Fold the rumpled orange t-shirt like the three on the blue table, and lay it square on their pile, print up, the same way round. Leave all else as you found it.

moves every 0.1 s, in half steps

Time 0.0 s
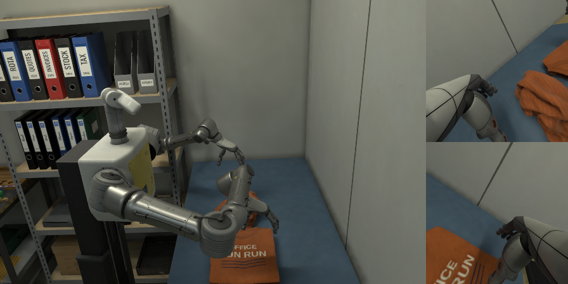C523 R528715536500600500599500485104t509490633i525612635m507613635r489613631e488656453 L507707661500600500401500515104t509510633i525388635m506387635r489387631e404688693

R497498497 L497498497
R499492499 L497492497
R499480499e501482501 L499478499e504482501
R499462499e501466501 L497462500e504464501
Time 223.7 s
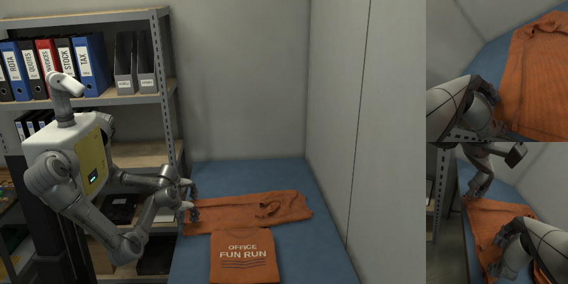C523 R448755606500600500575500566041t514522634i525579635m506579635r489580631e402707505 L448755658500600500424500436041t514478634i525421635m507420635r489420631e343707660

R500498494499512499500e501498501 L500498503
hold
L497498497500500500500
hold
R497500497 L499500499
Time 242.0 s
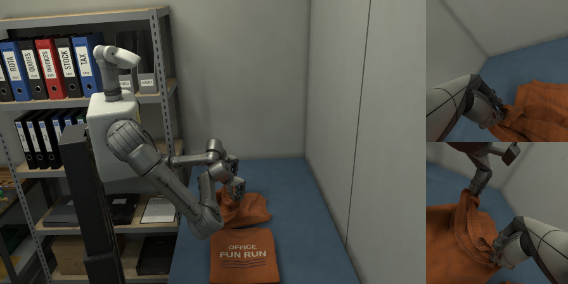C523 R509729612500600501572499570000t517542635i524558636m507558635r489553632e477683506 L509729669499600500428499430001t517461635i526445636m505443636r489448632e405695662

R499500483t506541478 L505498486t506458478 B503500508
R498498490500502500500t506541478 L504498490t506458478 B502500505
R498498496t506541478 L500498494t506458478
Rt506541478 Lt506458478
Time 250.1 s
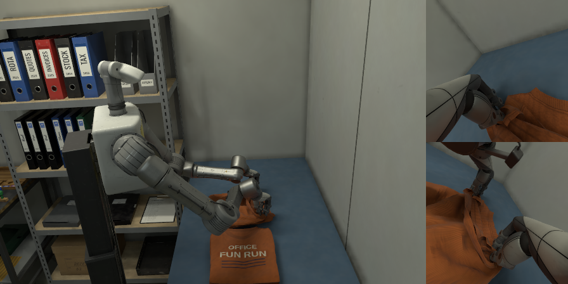C523 R541756618500600500567500575000t517542635i524558636m507558635r489553632e489688519 L538756675500600501434500425001t517461635i526445636m505443636r489448632e432701657

R504504501t506541478 L507504498t506458478
R507504501t506541478 L508506500t506458478
R506504500t506541478 L507504501t506458478
R504502498t506541478 L504500498t506458478
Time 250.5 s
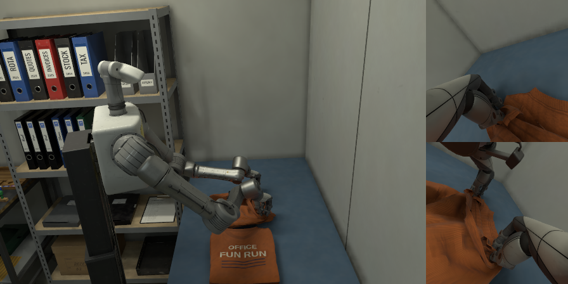C523 R542757618500600501567500575000t517542635i524558636m507558635r489553632e489688520 L540757675500600501434500425001t517461635i526445636m505443636r489448632e434700657

Rt506541478 Lt506458478
Rt506541478 Lt506458478
Rt506541478 Lt506458478
Rt506541478 Lt506458478
Rt505537481i497479490m498490495r500501499 Lt505462481i494520490m501512493r500498500
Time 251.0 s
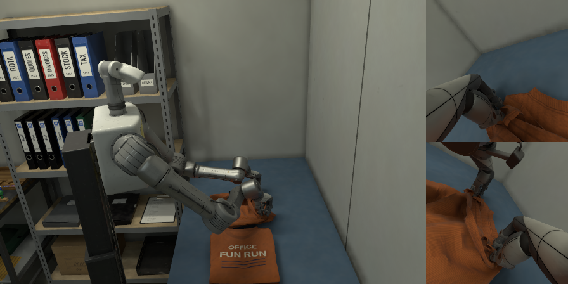C523 R542757618500600500567500575000t517542635i524558636m507558635r489553632e489688520 L540757675500600501434500425001t517461635i526445636m505443636r489448632e434700656

Rt501516492i499495496m499503498r500512501 Lt501483492i498503497m502498497r500492500
Rt497489499i502517500m500514499r500523500 Lt497510499i501482500m501484499r500471502
Rt496476500i502519500m500518500r500525500 Lt496523501i500477501m499480500r500472500
Rt495471501i501524500m500518501r500515499 Lt496527501i499476500m499482500
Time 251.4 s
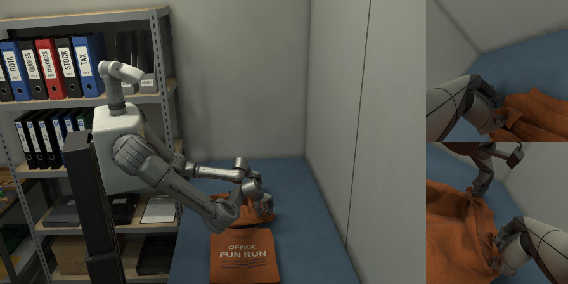C523 R542757618500600500567500575031t515527634i525575635m506574635r489578632e489688520 L540758675500600501434500425033t514474635i526425636m506425635r489421633e434700656

Rt497484500i500513500m500513501r500510499 Lt498515500m500488500r500492498
Rt499495500i500505500 Lt499504499
Li500499500
Rt500501500
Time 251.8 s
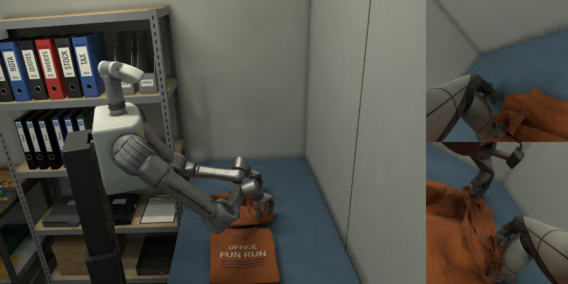C523 R542757618500600500567500575050t513517634i525584635m506584635r489584631e489688520 L540758675500600501434500425050t513482634i525416635m507416635r489416631e434700656

hold
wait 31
R499500499 L499498499
R503502500500498500500 L503502500
R509504502500496500500 L508504500500498500500
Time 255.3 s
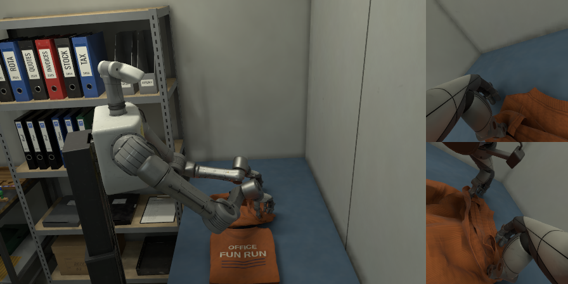C523 R543758618500600500566500575049t513518634i525584635m506584635r489584631e489688521 L540758675500600501434500425050t513482634i525417635m507416635r489416631e435700656

R517506502500494500500 L517506499500494500500
R521506503500494500500 L523506499500492500500
R526502504500492500500 L525502499500492500500
R527500503500492500500 L525500499500494500500
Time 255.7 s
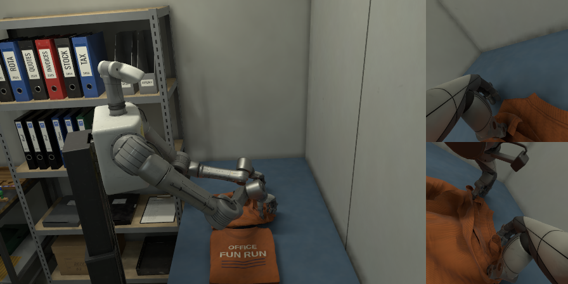C523 R547759619500600500563500578049t513518634i525584635m506584635r489584631e492685524 L545760675499600500438500422050t513482634i525417635m507416635r489416631e440698654

R528496501500494500500 L527496500501494499500
R527498500500494500500 L526496502501494499500
R523496502501494499500 L521496500500494500500t500499500
R517498499501496499500 L515496498500496500500t500499501
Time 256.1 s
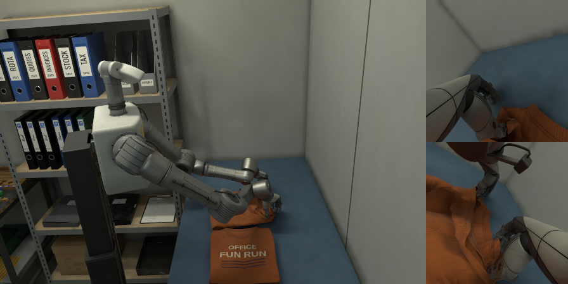C523 R553759620500600500559500581049t513518634i525584635m506584635r489585631e495681527 L551759675500600500441500419050t513482634i525417635m507416635r489416631e447694651

R507496498
R501496499 L501496499501498499500
hold
hold
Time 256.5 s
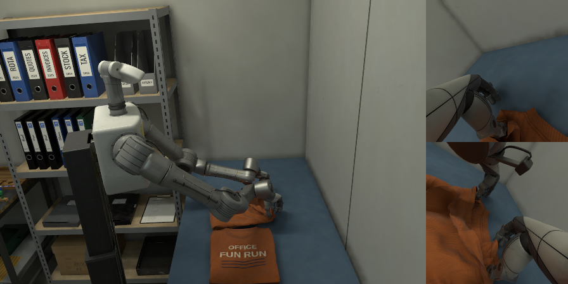C523 R554759620500600500558500581049t513518634i525584635m506584635r489585631e495681528 L552759675500600500442500418049t513482635i525417635m507416635r489416631e449693650

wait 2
R496498499
Lt500500499
R496498499
hold
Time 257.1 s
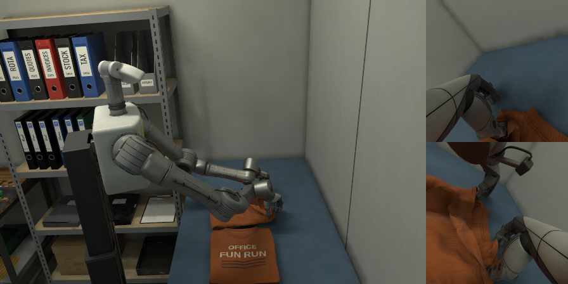C523 R554759620500600500558500581049t513518634i525584635m506584635r489585631e495681528 L552759675500600501442500418049t513482634i525417635m507416635r489416631e449693650

hold
hold
hold
L497496497
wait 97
R497504497496502502500 L497504497496500502500
R497508497493504505500 L496508496493500505500
R497510497492504506500 L496510496492500506500
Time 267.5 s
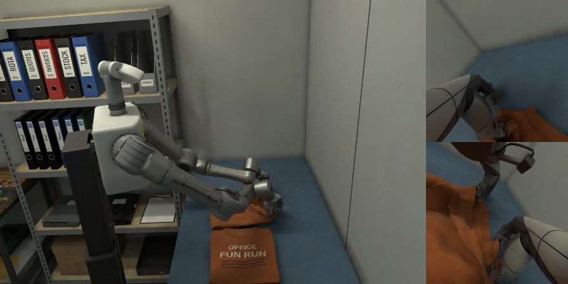C523 R554760620499600498559502580049t513518634i525584635m506584635r489585631e495681530 L551760675498600498442498418049t513482634i525417635m507416635r489416631e450692650

R497512497492504506500 L497512497493500505500
R499512499 L499512499t500500501
R499510499 L497512497499500501500t500501501
hold
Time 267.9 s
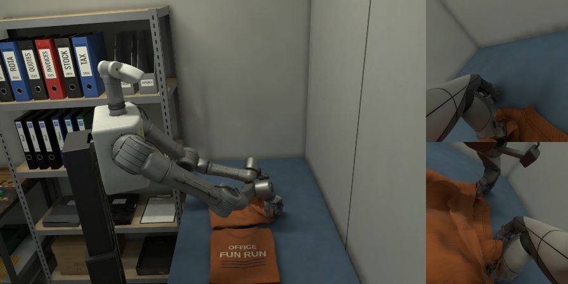C523 R554762620496600495561507579049t513518634i525583635m506584635r489585631e495680534 L551762675496600495442493419049t513481634i525417635m507416635r489416631e452691649

L497510497500500500500
R500506497
hold
hold
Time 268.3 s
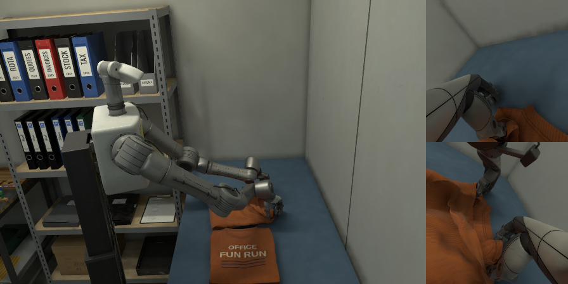C523 R554762620496600495561506579049t513518634i525583635m506584635r489585631e494680534 L551762675496600494442492419049t513481634i525417635m507416635r489416631e452690649

Lt500502500
Rt500503500i500498500m500497500r500497500 L496510496t500498500i500503500m500503500r500503500
R497506494t501505500i500496500m500495500r500495500 L494510495t501496500i500505500m500505500r500505500
Rm500495500r500495500 Li500505500m500505500r500505500
R495506493t501504500i500496500m500495500r500495500 L494510495t501496500i500505500m500505500r500505500
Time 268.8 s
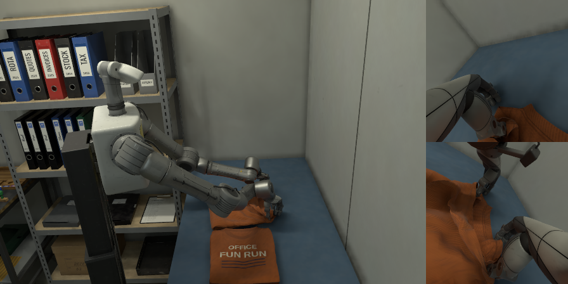C523 R554762620496600495561506579043t514520634i525580635m506579635r489580631e494680534 L551762674495600494442492419042t514480634i525421635m507421635r489420631e452691649

Rt501504500i500496500m500495500r500495500 L494510495i500505500m500505500r500505500
R497506494m500495500r500495500 L494510495t501496500i500505500m500505500r500505500
R497506494t501504500i500496500m500495500r500495500 L494510495i500505500m500505500r500505500
Rt501504500m500495500r500495500 L494510495t501497501i500505500m500505500r500505500
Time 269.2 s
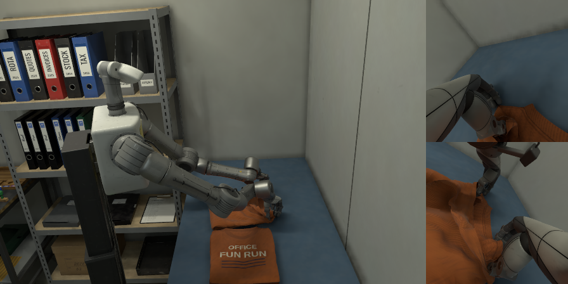C523 R554763619496600495561506579036t514523634i525576635m506573635r489574631e494680533 L551762674495600494442492419034t514477634i525427635m507427635r489427631e451691649

R497506494t501504500i500497501m500495500r500495500 L494510495t500497501i500505500m500505500r500505500
R496506496t501505500i500497501m500495500r500495500 L494510495t501496500i500505500m500505500r500505500
R494506495t501505500i500496500m500495500r500495500 L495510493t501495500i500505500m500505500r500505500
Rt501505500i500494500m500495500r500495500 L495510493t501495500i500505500m500505500r500505500
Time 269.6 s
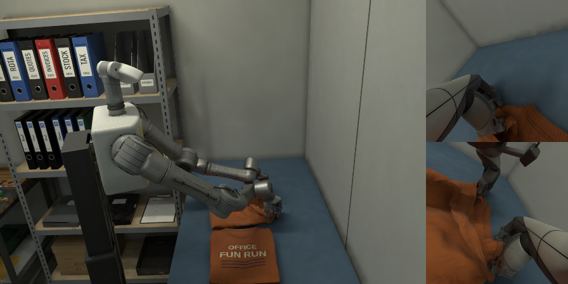C523 R553762619496600495561506579027t515526634i525573636m506567636r489567631e494680532 L550762673495600494442492419024t515474634i525434636m507434635r489433631e451692649

R497506494t501505500i500494500m500494500r500495500 L494510495i500506500m500505500r500505500
R497506494t501505500i500495500m500494500r500495500 L494510495t501495500i500506500m500505500r500505500
Rt501506500i500494500m500494500r500495500 L494512495t501495500i500506500m500505500r500505500
R497506494t501507500i500494500m500494500r500495500 Lt501495501i500506500m500505500r500505500
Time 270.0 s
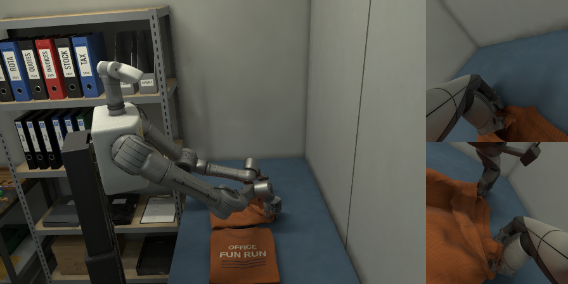C523 R553762618496600495561507579018t515529635i525567636m506560636r489561631e495680532 L550762672496600494442492419014t515470634i525441636m507440636r489440631e450692649

Rt501507500i500493500m500494500r500495500 L494512495t501495500i500507499m500506499r500505500
R497508494t501508499i500493499m500494499r500495500 L494512495t501494500i500507499m500506500r500505500
Rt501503499i499492499m500494499r500494500 Lt500499500m500506500r500505500
Ri499492499 Lt501493499i499503499m500502499r500504500
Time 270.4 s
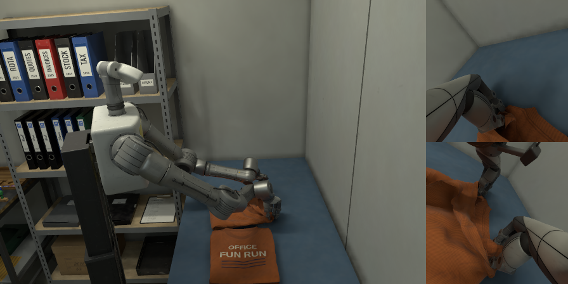C523 R552762618496600494561507579008t516533635i525560636m507554636r489554632e495681531 L549762672496600494442493419004t516468635i525448635m507446636r489446632e450693649

Ri499493499 Lt503476492i496511495m499506496
Ri500493498 Lt505462484i495517491m499510494
Rt501510498i499495498m500497498 Lt505458480i494521489m499512493
Rt503525492i497487494m499493496 Lt505460481
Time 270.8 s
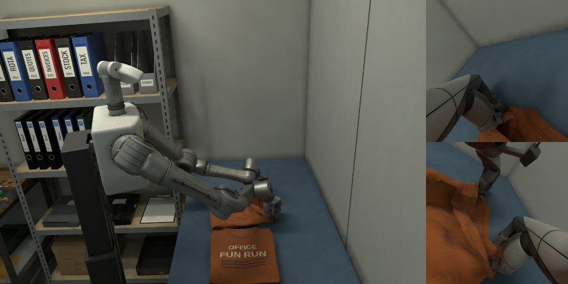C523 R553762618496600495561507579005t515532635i526555635m507552636r489552632e495681531 L549762672496600494442493419000t516463634i524448635m507446635r489448632e450693649

Rt505538484i495481491m499489494 Lt505460480
R498506496t505541481i494479490m499487493 L497510497t505460480i493522488m499513493
Rt505539481i494479489 Lt505459480
R498500496t505539481i495478489 L497504497t505459480m500514493
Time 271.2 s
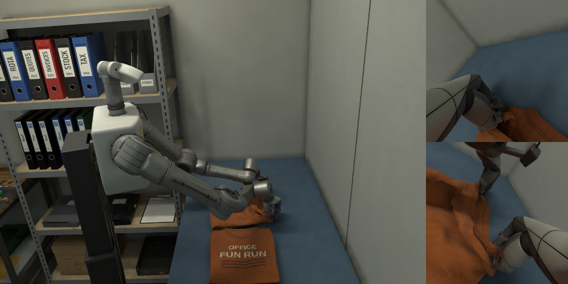C523 R552763618496600495561507579000t516537634i525554635m505552636r489552632e494681531 L549762672496600494442493419000t516463634i525448635m503447635r489449631e450693649

R497492497t505540480 L494496497t505459480
R496480496t505540480i494477488 L493484499t505459480
R494468497501500499500t505540480i494476488e513488482 L491472498501500499500t505459480m499515492
R491460498503500497500t505540480 L491460498503502497500t505459480
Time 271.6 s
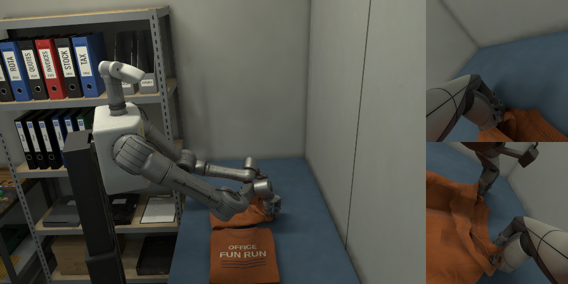C523 R552759618496600495561507579000t516537634i525555636m505552636r489552632e496680528 L549760672496600494442493419000t516462634i526448635m507446636r489449631e447694650

R490458496506500497500t505540480 L490458496506504497500t505459480
R488460495506500497500t505540480 L490460499507504495500t506459479
R491462492506500497500t505540480 L491460498507504495500t506459479
R491468495506500497500t505540480 L491468498506502497500t506459479
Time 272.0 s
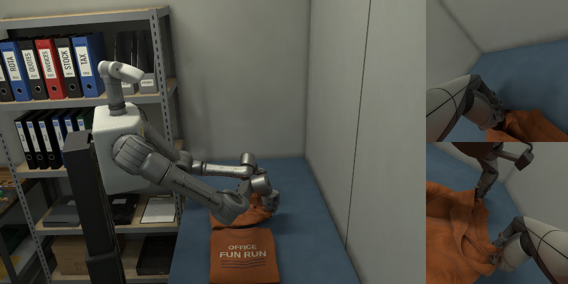C523 R551751617499600498561502579000t516538634i526554636m505551636r489552632e497680521 L547751672499600498440498420000t516462634i526448635m508446637r489449631e443697652

R493474493t505540480 L493474499503502497500t506459479
R494484497501500499500t505540480 L496484499501502499500t506459479
R497492497501500499500t505539480 Lt506459479
Rt505539480 Lt506459479
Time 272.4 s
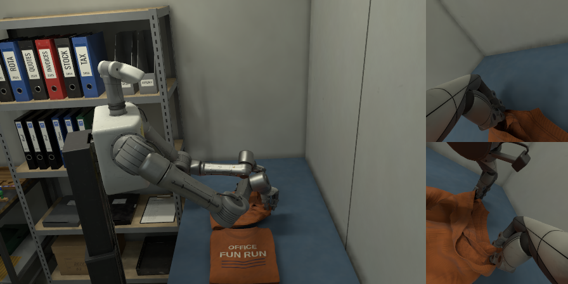C523 R550748617500600500561500579000t517539634i526555636m505551636r489552632e497680518 L547748672500600500439500421000t516462634i526448635m508446637r489449631e442697653

Rt505539480 Lt506459479
Rt505539480 Lt506459479
Rt505539480 L496498499t506459479
Rt505539480 Lt506459479
Rt505539480 Lt506459479
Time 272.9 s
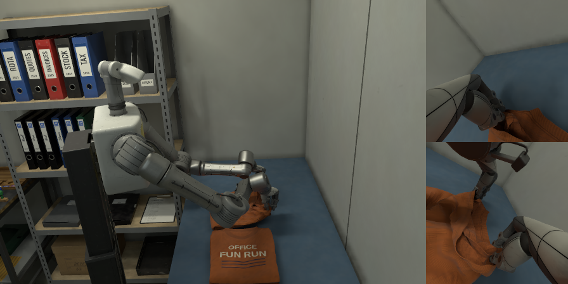C523 R550748617500600500561500579000t517539634i526555636m505551636r489552632e497680518 L546748672500600500439500421000t516462634i526448635m508446637r489449631e441697653

Rt505539480 Lt506459479
Rt505539480 Lt506459479
Rt505539480 Lt506459479
Rt505539480 Lt506459479
R499494499t505539480 L499492499t506459479e506488505
R499482499t505539480e502478507 L499480499t506459479e506476505
R497464500t505539480e503462506 L499462499t506459479e507460501
